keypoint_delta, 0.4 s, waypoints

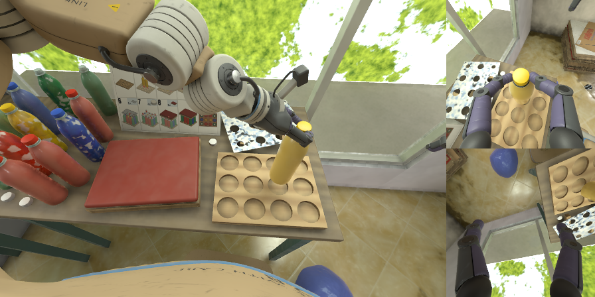R 446 262 171, 7 99 13, -90 0 44, 126, tips 0 -74 146, 0 74 147. L 168 291 276, 77 59 25, 31 0 -95, 25, tips 0 22 145, 0 -20 146. Base. Head 9 53. Camera 1388, 0 80 60, 100 0 0

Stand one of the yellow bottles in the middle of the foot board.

R500500500t500500500i500500500 L511543498496501509507500482t500487495i500520493 B500500500
